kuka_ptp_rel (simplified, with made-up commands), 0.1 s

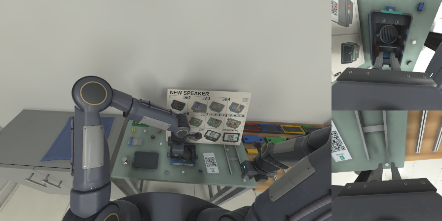R joints -18 17 -56 133 -4 25 -32, 269 -353 41, 0 0 -100, 0 -100 0, 23. L joints -11 51 34 107 -53 57 -10, 365 -29 53, 0 1 -100, -100 0 0, 20. Torso joints 532. Base. Camera 51 4 695, 68 5 -73, 7 -100 0

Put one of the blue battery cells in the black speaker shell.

R: PTP_REL {A1 0.05, A2 -0.02, A3 0.00, A4 0.07, A5 0.00, A6 -0.09, A7 -0.05}
L: PTP_REL {A1 1.13, A2 -1.79, A3 0.89, A4 0.32, A5 1.21, A6 0.95, A7 -1.52}
